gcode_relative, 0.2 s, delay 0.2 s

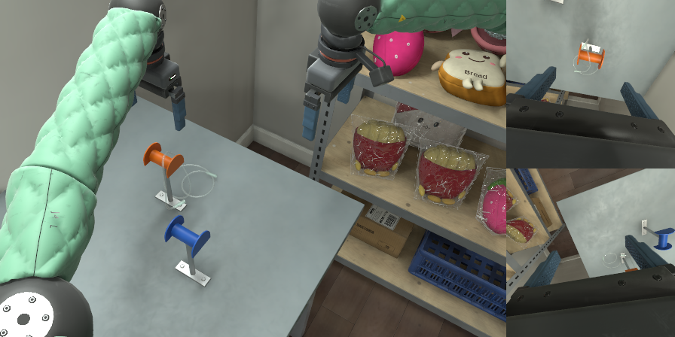R 575 -286 1148, 0 0 -100, 0 100 0, 110. L 868 -149 1089, 0 0 -100, 100 7 0, 110. Camera 331 292 1701, 37 -54 -76, -81 -59 3

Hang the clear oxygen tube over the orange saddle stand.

M2
